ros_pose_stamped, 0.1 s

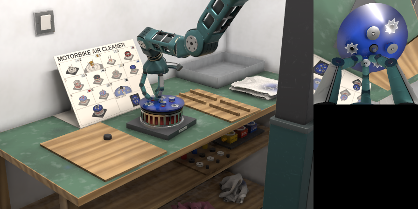R 537 -90 919, -2 12 -99, -19 97 12, 21, tips 0 -19 152, 15 9 153, -18 10 153. Base. Camera -610 1197 1541, 62 -70 -36, -75 -66 0
pose: {position: {x: 0.5372, y: -0.0902, z: 0.9192}, orientation: {x: 0.095, y: -0.994, z: -0.062, w: 0.006}}
gripper: {position: 0.0214}
thumb: {thumb_x: 0.0000, thumb_y: -0.0190, thumb_z: 0.1520}
index: {index_x: 0.0150, index_y: 0.0087, index_z: 0.1528}
middle: {middle_x: -0.0179, middle_y: 0.0103, middle_z: 0.1525}
base: {forward: 0.0000, left: 0.0000, turn_left: 0.000}

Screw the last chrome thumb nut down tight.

pose: {position: {x: 0.5380, y: -0.0917, z: 0.9191}, orientation: {x: -0.169, y: -0.984, z: -0.061, w: -0.010}}
gripper: {position: 0.0035}
thumb: {thumb_x: 0.0000, thumb_y: 0.0040, thumb_z: 0.1391}
index: {index_x: -0.0110, index_y: -0.0063, index_z: 0.1328}
middle: {middle_x: 0.0121, middle_y: -0.0067, middle_z: 0.1315}
base: {forward: -0.0001, left: 0.0000, turn_left: 0.000}
